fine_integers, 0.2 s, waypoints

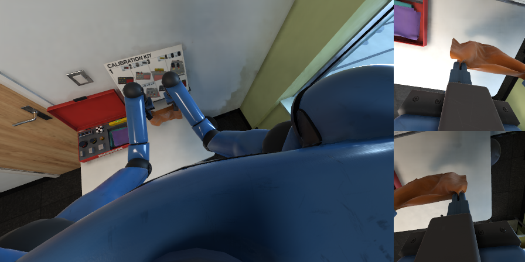R 562 -83 278, 15 -1 -99, 0 -100 1, 3. L 563 79 277, 14 1 -99, 0 -100 -1, 3. Base. Head -22 66. Camera 86 -22 942, 38 -15 -91, -37 -93 0
56249,-8274,27775,31261,28,2303,259,56319,7916,27690,-31277,73,-2194,262,0,0,0,-3842,11517

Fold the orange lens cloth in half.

56248,-8275,27781,31261,19,2306,385,56315,7916,27697,-31279,72,-2197,386,3,-1,0,-3841,11513
